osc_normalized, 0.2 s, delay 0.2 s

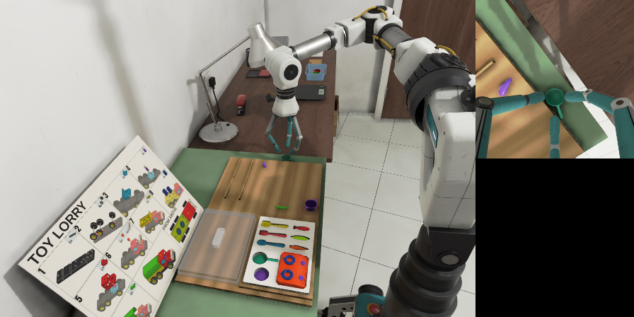R 436 -323 49, 0 0 -100, -90 -44 0, 35, tips 0 -24 199, 21 12 199, -21 12 199. Camera 255 610 699, 30 -76 -58, -95 -30 -9

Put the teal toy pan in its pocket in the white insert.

[-0.001, -0.001, -0.044, 0.000, 0.000, 0.000, 0.59, 0.000, 0.000, 0.000, 0.000, 0.000, 0.000, 0.000, 0.000, 0.000]
